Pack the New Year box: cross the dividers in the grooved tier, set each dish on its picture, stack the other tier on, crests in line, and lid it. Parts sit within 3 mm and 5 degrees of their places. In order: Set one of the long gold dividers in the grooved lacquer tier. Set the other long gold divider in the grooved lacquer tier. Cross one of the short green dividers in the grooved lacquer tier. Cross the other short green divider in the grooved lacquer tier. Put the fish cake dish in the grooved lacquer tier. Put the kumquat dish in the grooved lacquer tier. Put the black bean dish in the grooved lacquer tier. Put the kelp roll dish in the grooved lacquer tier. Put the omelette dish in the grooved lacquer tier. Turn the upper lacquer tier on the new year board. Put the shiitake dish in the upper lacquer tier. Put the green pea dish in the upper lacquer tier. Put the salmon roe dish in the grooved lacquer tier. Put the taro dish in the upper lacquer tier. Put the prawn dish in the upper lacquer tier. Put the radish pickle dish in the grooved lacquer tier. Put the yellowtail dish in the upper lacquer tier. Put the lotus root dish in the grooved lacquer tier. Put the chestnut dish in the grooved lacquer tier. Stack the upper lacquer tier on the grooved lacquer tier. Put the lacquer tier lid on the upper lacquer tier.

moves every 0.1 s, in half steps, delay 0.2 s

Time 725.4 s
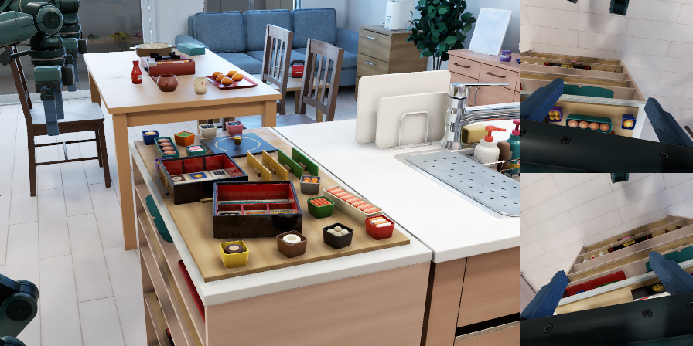C522 R396592537499600500477500597110e346551482 L373592634500600501476499597110e318550683

hold
R500496500 L500496500
R500484500e500484500 L500484500e500484500
R500470500e500468500 L500468500e500468500
R500456500e500458500 L500456500e500458500
R500448500e500456502 L500448500e500456498
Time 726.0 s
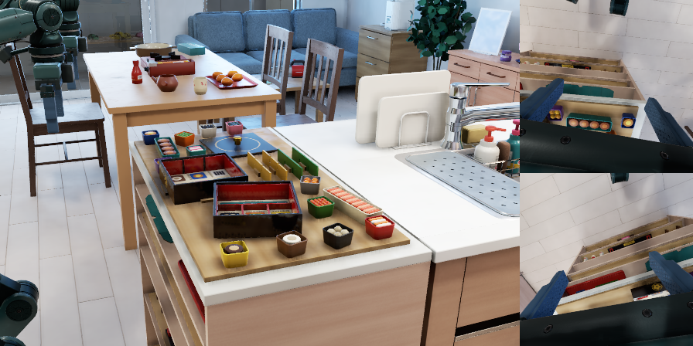C522 R396589537499600500477500597110e346550483 L373589634499600501476499597110e318549683

R500448500e500454502 L500448500e500456498
R500456500e500456500 L500456500e500456500
R500458500e500456500 L500460500e500456500
R500458500e500458500 L500458500e500458500
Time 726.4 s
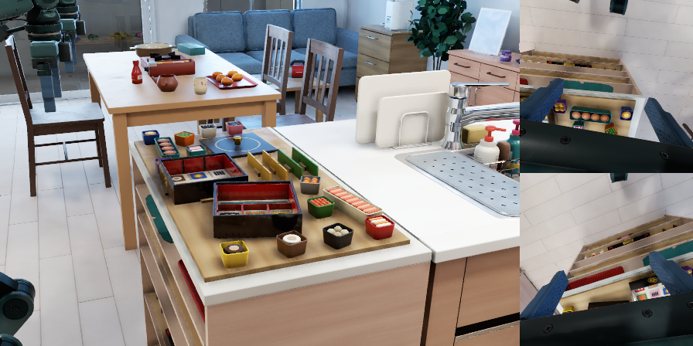C522 R396579537499600500477500597110e346540483 L373579634499600501476499597110e318539682

R500458500e500458500 L500458500e500458500
R500460500e500458500 L500460500e500458500
R500462500e500458500 L500460500e500458500
R500468500e500462498 L500468500e500460502
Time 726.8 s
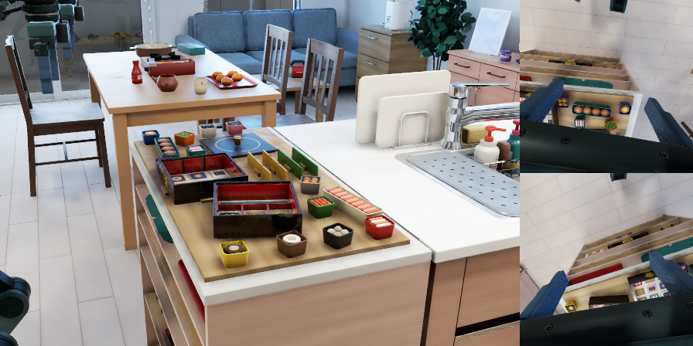C522 R396569537499600500477500597110e346531483 L373570634500600501476499597110e318530682

R500480500e501472496 L500480500e501470504
hold
hold
hold
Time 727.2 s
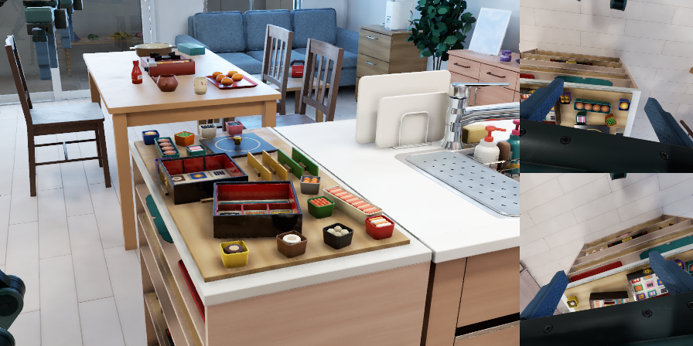C522 R396564537499600500477500597110e346523483 L373564634500600501476499597110e318522683

hold
hold
R500498500 B502499499
B507496495
B516491488
